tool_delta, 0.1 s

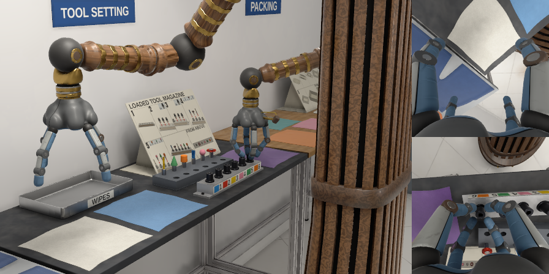R 164 574 2059, 0 100 0, -99 0 -15, 33, tips 0 -26 179, 26 0 179, 0 27 179, -26 0 179. L -332 416 1359, 0 100 0, 55 0 84, 195, tips 0 110 179, 110 0 179, 0 -110 179, -110 0 179. Base. Camera 648, 0 24 97, 100 0 0

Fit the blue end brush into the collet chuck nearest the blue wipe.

R500501488500500500499t500500499i500500499m500500499r500500500 L500500500500500500500 B500500500
